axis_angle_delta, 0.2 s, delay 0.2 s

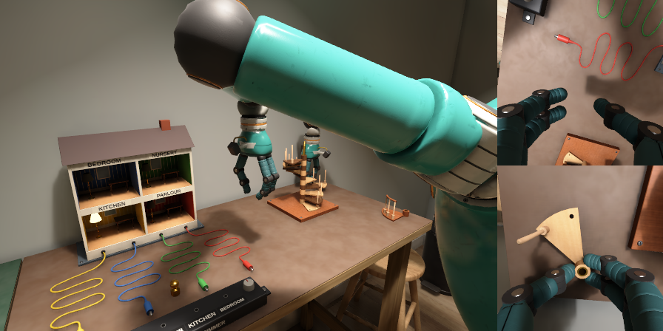R 672 -109 816, 0 1 -100, -16 99 1, 8, tips 0 -13 145, 12 12 146, -12 12 146. L 449 301 937, 0 0 -100, 96 29 -1, 30, tips 0 24 145, 12 -23 146, -12 -23 146. Base. Camera -67 642 1183, 81 -51 -29, -54 -84 -2

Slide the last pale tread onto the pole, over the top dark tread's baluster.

right position: -4.0 2.6 8.4; rotation: -0.01 0.01 -1.00 7.9; gripper: 0.0; thumb: 0.0 0.8 -0.3; index: 0.0 -0.5 -0.2; middle: 0.0 -0.6 -0.2
left position: 0.0 0.0 0.0; gripper: 3.0; thumb: 0.0 0.0 0.0; index: 0.0 0.0 0.0; middle: 0.0 0.0 0.0
